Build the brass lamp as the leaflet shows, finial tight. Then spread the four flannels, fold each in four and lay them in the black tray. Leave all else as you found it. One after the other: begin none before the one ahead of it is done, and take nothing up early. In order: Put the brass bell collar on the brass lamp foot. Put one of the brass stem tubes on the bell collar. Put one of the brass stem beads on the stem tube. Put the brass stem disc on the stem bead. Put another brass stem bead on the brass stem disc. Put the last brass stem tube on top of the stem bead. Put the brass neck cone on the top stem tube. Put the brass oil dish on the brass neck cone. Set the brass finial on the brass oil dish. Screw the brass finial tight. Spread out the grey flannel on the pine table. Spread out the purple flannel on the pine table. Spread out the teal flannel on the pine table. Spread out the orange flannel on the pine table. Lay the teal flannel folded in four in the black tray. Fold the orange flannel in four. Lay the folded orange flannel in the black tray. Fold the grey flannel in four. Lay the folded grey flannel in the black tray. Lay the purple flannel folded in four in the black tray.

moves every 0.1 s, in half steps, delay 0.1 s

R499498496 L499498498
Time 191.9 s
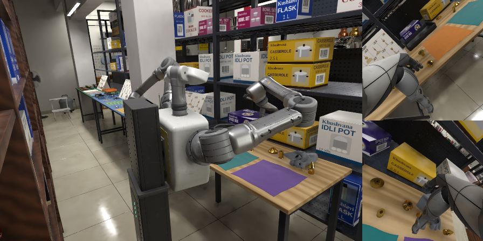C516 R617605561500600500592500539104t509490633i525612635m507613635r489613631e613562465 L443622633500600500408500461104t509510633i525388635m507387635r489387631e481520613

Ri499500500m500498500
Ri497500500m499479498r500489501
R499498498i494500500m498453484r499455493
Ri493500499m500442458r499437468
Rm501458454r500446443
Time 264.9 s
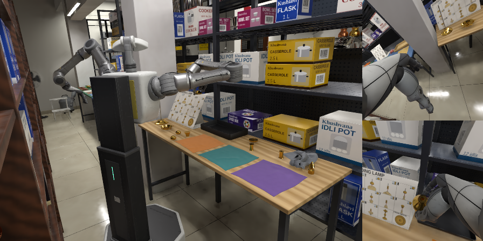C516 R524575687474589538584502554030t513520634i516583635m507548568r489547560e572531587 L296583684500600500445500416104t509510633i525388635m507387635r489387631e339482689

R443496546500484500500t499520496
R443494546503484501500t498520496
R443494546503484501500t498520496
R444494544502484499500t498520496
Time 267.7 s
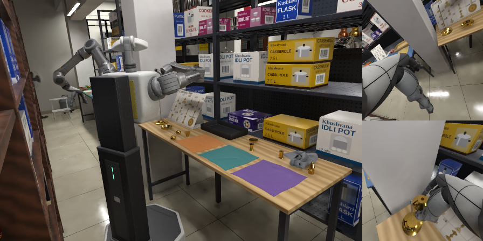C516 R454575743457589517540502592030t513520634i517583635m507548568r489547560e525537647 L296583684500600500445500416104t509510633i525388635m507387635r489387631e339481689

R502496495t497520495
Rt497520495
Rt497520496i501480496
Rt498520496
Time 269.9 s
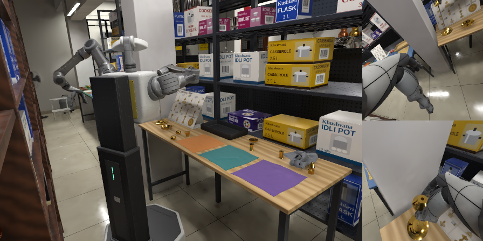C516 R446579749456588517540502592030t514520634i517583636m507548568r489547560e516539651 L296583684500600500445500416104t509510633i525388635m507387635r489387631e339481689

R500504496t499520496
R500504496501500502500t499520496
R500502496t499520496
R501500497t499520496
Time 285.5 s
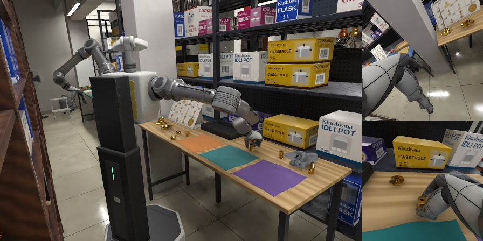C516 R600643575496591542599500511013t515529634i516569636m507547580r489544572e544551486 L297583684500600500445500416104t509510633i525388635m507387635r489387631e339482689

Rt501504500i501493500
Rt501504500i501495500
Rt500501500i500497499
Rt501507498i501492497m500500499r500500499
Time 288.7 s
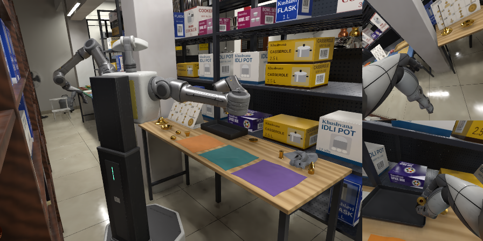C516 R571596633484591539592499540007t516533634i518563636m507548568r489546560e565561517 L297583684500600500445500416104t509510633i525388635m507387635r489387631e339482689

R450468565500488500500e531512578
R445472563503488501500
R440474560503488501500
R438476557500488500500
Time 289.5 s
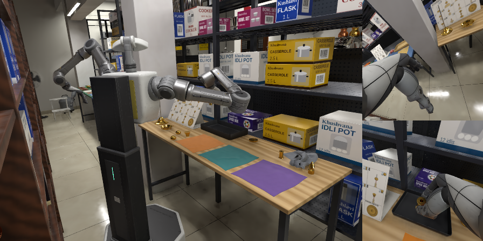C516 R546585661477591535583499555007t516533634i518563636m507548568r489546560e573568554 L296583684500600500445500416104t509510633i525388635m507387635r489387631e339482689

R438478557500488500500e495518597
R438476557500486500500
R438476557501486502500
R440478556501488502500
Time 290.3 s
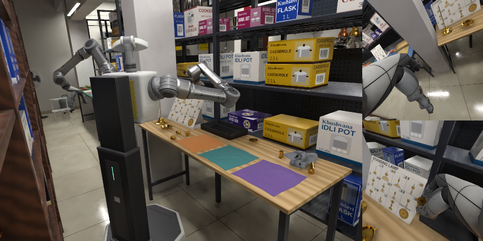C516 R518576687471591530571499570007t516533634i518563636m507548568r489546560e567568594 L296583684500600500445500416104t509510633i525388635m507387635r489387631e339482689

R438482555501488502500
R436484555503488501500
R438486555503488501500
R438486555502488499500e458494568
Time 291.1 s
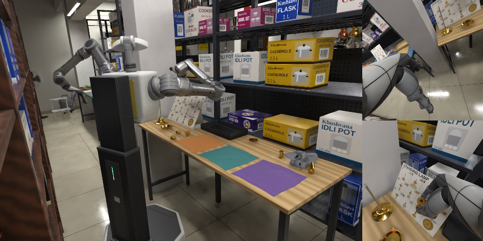C516 R489571713466591524557500582007t516533634i518563636m507548568r489546560e549562625 L296583684500600500445500416104t509510633i525388635m507387635r489387631e339481689

R438486555503488501500e447490555
R438486555502488499500e444486554
R438486555502490499500t504518495e444484550
R436490555503490501500e443486546
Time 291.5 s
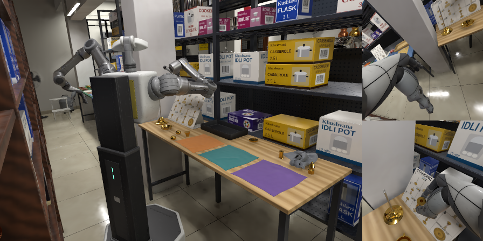C516 R475568726464591520549500587007t516533634i518563636m507548568r489546560e538559637 L296583684500600500445500416104t509510633i525388635m507387635r489387631e339481689

R435496554503492501500e442488542
R434500552503492501500e437488542
R434502552503492501500e446470537
R436504551503494501500e449446535
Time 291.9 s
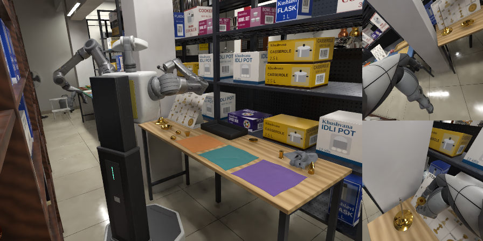C516 R460569738462591518543500590007t516533634i518563636m507548568r489546560e525554646 L296583684500600500445500416104t509510633i525388635m507387635r489387631e339482689

R438506550503494501500e444452533
R444510544e438482529
R456514530503498501500e450498520
R472512517503498501500e463502515
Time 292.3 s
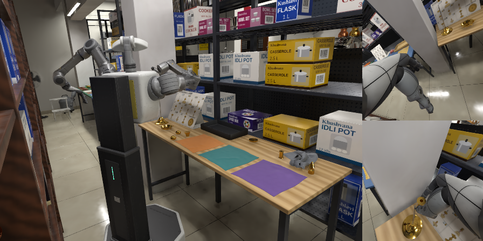C516 R447572748462591517540500592007t516533634i518563636m507548568r489546560e513548652 L296583684500600500445500416104t509510633i525388635m507387635r489387631e339481689

R491504506
Rt505517495
Rt505517495
Rt505517495
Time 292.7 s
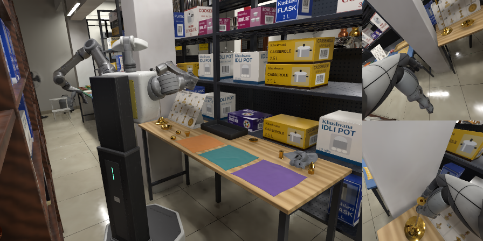C516 R446573749461591517540499592007t516533634i518563636m507548568r489546560e512548652 L296583684500600500445500416104t509510633i525388635m507387635r489387631e339481689

Rt505517495
Rt505517495
Rt505517495
Rt505517495
Rt505517495
Rt505517495
Rt505517495
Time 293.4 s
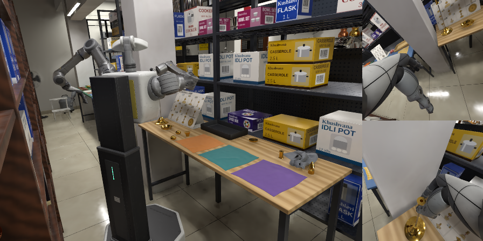C516 R446573749461591517540499592007t516533634i518563636m507548568r489546560e512548652 L296583684500600500445500416104t509510633i525388635m507387635r489387631e339481689

Rt505517495
R503502497499500498500t505517495
R506508498497502497500t505517495
R504508499t505517495
Rt505517495
Rt505517495
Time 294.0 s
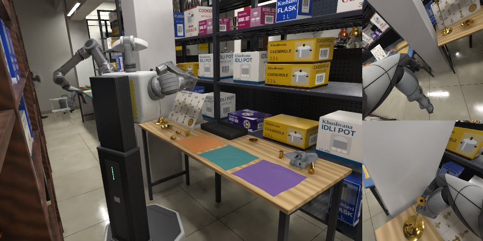C516 R447575750463591516540500591007t516533634i518563636m507548568r489546560e511549652 L296583684500600500445500416104t509510633i525388635m507387635r489387631e339481689

Rt505517495
Rt505517495
R500498496t506517495
R500500496t506517495
R501504497502498499500t506517495
R503506497t506517495
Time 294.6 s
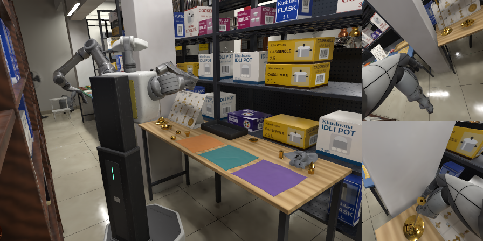C516 R447575749463591516540500592007t516533634i518563636m507548568r489546560e511549652 L296583684500600500445500416104t509510633i525388635m507387635r489387631e339481689

R502504495t506517495
R500502496t506517495
Rt506517495
Rt506517495
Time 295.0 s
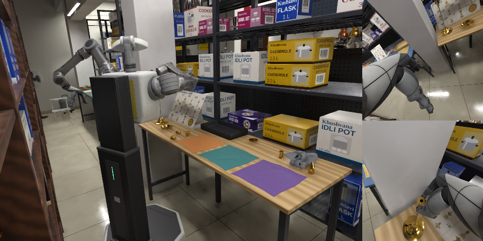C516 R447576749463591517540499592007t516533634i518563636m507548568r489546560e512550652 L296583684500600500445500416104t509510633i525388635m507387635r489387631e339481689

Rt506517495
Rt506517495
Rt506517495
R500506496t506517495
R500516496t506517495
R501528497t506517495i502483494
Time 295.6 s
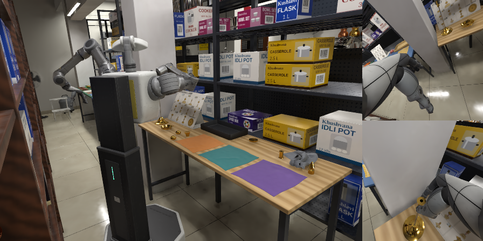C516 R447578749463591517540499592007t516533634i518563636m507548568r489546560e512551652 L296583684500600500445500416104t509510633i525388635m507387635r489387631e339481689

R501540497t506517495
R500544496t506517495
R500544496t506517495
R501544497t506517495
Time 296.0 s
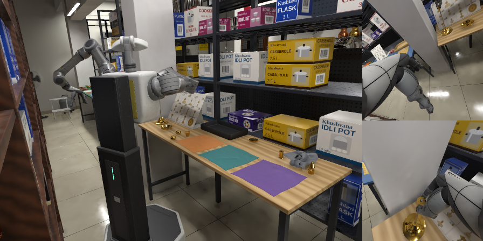C516 R447588749463591517540499592007t516533634i517564636m507548568r489546560e512556651 L296583684500600500445500416104t509510633i525388635m507387635r489387631e339481689

R501544497t506517495e492532497
R500544496t506517495
R500542496t506517495
R501534497t506517495
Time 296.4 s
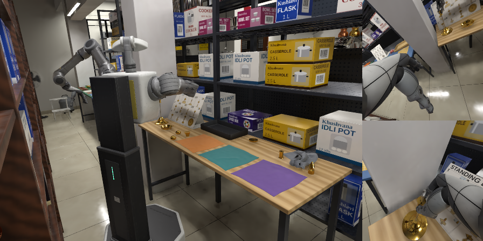C516 R447599749463591516540499592007t516533634i517564636m507548568r489546560e512562650 L296583684500600500445500416104t509510633i525388635m507387635r489387631e339481689

R503526497t506517495
R502512495t506517495
R500502496t506517495
Rt506517495
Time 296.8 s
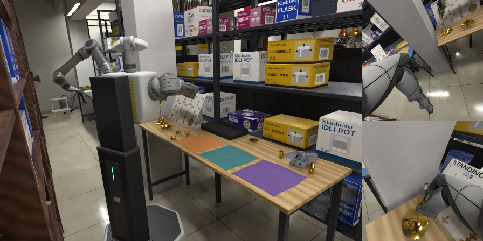C516 R447603749463591517540499592007t516533634i517564636m507548568r489546560e512564649 L296583684500600500445500416104t509510633i525388635m507387635r489387631e339481689

Rt506517495
Rt506517495
R501506497t506517495
R501516497t506517495
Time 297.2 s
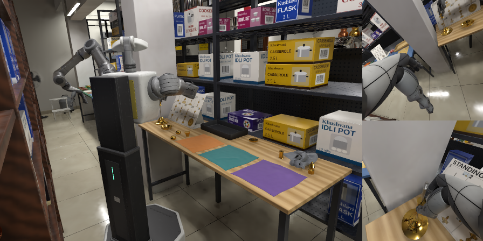C516 R447603749463591517540499592007t516533634i517564636m507548568r489546560e511565649 L296583684500600500445500416104t509510633i525388635m507387635r489387631e339481689

R500528496t506517495
R500540496t506517495e494506500
R501546497t506517495e494506500
R501544497t506517495
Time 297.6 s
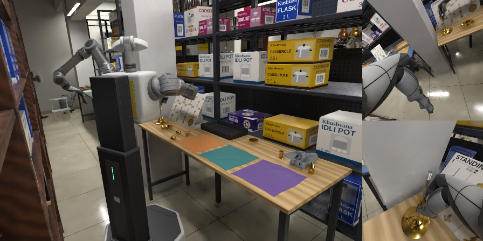C516 R447612750463591517540499592007t516533634i517564636m507548568r489546560e511567649 L296583684500600500445500416104t509510633i525388635m507387635r489387631e339481689

R500544496t506517495
R500544496t506517495
R501546497t506517495
R501544497t506517495
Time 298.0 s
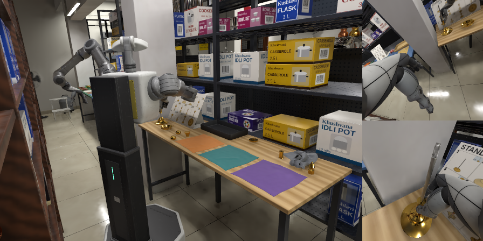C516 R447623750463591516540499592007t516533634i517564636m507548568r489546560e510572648 L296583684500600500445500416104t509510633i525388635m507387635r489387631e339481689

R501538497t506517495
R500526496t506517495
R500512496t506518495
Rt506517495
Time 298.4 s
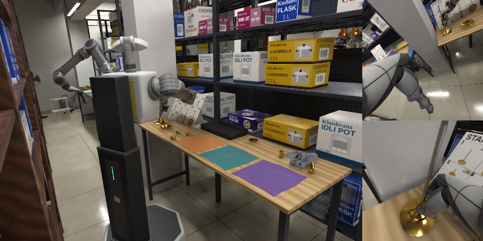C516 R447629749463591517540499592007t516533634i517564636m507548568r489546560e508575647 L296583684500600500445500416104t509510633i525388635m507387635r489387631e339481689

R501498497t506517495
Rt506517495
Rt505515496i502485495
Rt502506498i500494498
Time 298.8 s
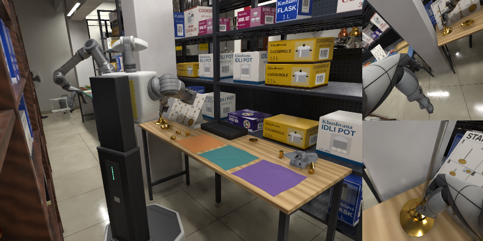C516 R447629750463591517540499592007t516533634i517564636m507548568r489546560e508575647 L296583684500600500445500416104t509510633i525388635m507387635r489387631e339481689

Rt500499500i500501500
hold
hold
Rt500499500i500501500
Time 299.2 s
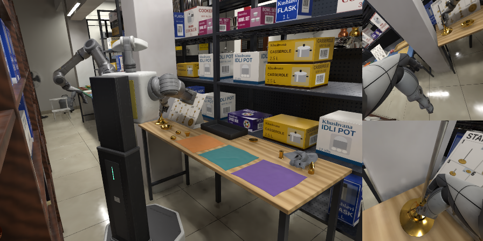C516 R447629750463591517540499592010t515531634i517566636m507548568r489546560e508575647 L296583684500600500445500416104t509510633i525388635m507387635r489387631e339481689

Rt500498500i500502500
Rt499494499i499507499m500500502r500499502
Rt499492500i499510499m500498504r500499506
Rt498490500i499512500m500499508r500497507
Rt499492500i500510500m500499505r500498507
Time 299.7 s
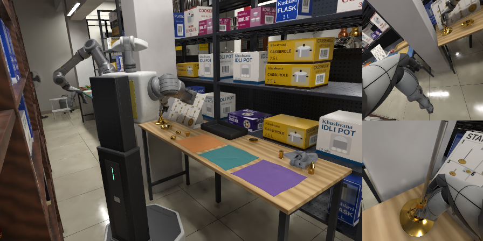C516 R447629750463591517540499592022t514523634i516576635m507547572r489545565e508575647 L296583684500600500445500416104t509510633i525388635m507387635r489387631e339481689

Rt499496500m500500507r500499505
Rt500499500r500500504
Rt500501500m500500504
hold
